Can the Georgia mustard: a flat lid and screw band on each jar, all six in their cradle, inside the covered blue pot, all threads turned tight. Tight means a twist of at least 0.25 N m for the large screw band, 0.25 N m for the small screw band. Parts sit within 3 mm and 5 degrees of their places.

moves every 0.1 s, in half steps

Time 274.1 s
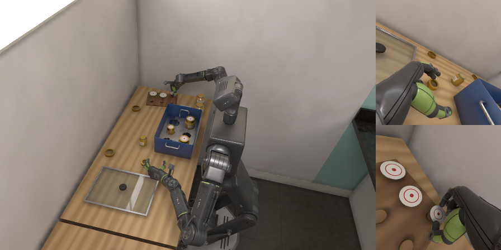C543 R501826689500600500470500595022t517522606i517572607m506544565r490542558l478541552e575748640 L483816509499530595600500501076t515499624i524408625m507408625r490460566l478461559e534793393

R492408469
R486410450
R478422429
R472440412
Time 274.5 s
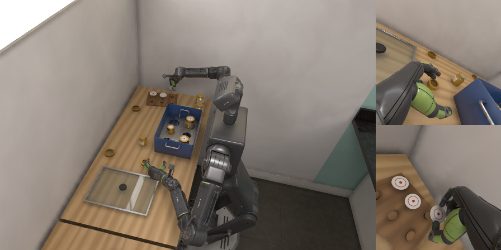C543 R497808679500600500470500595022t517522606i517572607m506544565r490542558l478541552e580746641 L483816509499530595600500501076t515499624i524408625m507408625r490460566l478461559e534793393

R470460402
R469474396
R466484393
R466492393500500500500
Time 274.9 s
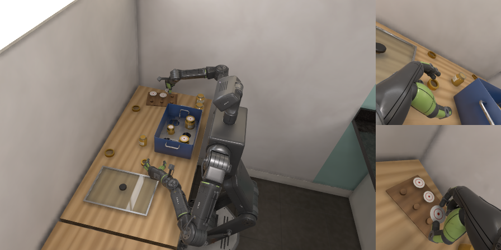C543 R491802658500600500470500595022t517522606i517572607m506544565r490542558l478541552e575744640 L483816509499530595600500501076t515499624i524408625m507408625r490460566l478461559e534793393

R466498393
R468500394e439486492
R468500394e434482489
R466500395e425484482
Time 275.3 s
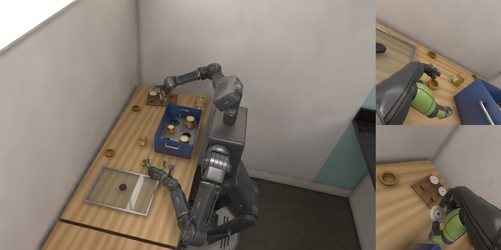C543 R483803635499600500470499595022t517522606i517572607m506544565r490542558l478541552e562742639 L483816509499530595600500501076t515499624i524408625m507408625r490460566l478461559e534793393

R468502394e418488476
R468500392e417490472
R468500392e415490464
R468502394
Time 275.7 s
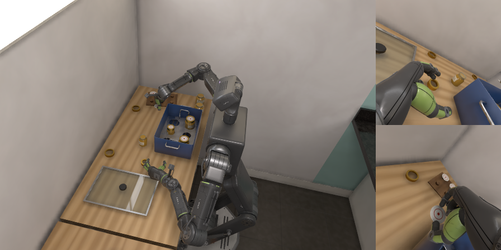C543 R476803613500600500470500595022t517522606i517572607m506544565r490542558l478541552e544739633 L483816509499530595600500501076t515499624i524408625m507408625r490460566l478461559e534793393

R469502396
R466500395500498500500
R466504395e418500439
R467504397e421498430
